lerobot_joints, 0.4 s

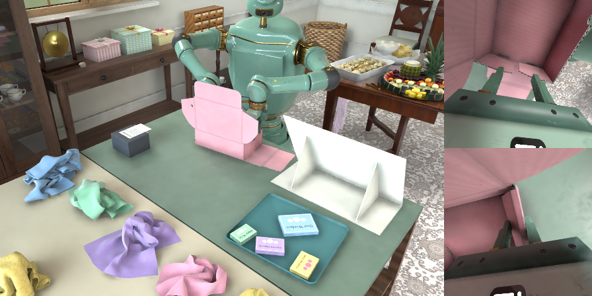R joints 116 11 -118 83 119 -76 93, 579 -45 827, 14 -1 -99, -5 -100 1, 29. L joints 104 37 -92 90 123 -105 -2, 571 189 867, 1 -1 -100, -100 -2 -1, 59. Torso joints 208. Base. Camera 1829 747 1625, -74 -42 -52, -50 87 1
{"right_j1.pos": 115.8, "right_j2.pos": 10.8, "right_j3.pos": -117.7, "right_j4.pos": 82.6, "right_j5.pos": 118.8, "right_j6.pos": -76.2, "right_j7.pos": 93.2, "right_grip.pos": 26, "left_j1.pos": 103.9, "left_j2.pos": 36.9, "left_j3.pos": -92.1, "left_j4.pos": 90.4, "left_j5.pos": 122.5, "left_j6.pos": -105.0, "left_j7.pos": -2.0, "left_grip.pos": 53, "t1.pos": 207.6, "forward.pos": 0.0, "left.pos": 0.0, "turn_left.pos": 0.0}

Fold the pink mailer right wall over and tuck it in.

{"right_j1.pos": 120.0, "right_j2.pos": 11.1, "right_j3.pos": -125.8, "right_j4.pos": 96.4, "right_j5.pos": 90.6, "right_j6.pos": -65.3, "right_j7.pos": 113.7, "right_grip.pos": 9, "left_j1.pos": 102.9, "left_j2.pos": 36.4, "left_j3.pos": -92.4, "left_j4.pos": 89.1, "left_j5.pos": 122.3, "left_j6.pos": -104.8, "left_j7.pos": -2.9, "left_grip.pos": 54, "t1.pos": 205.8, "forward.pos": 0.1, "left.pos": 0.1, "turn_left.pos": 0.0}
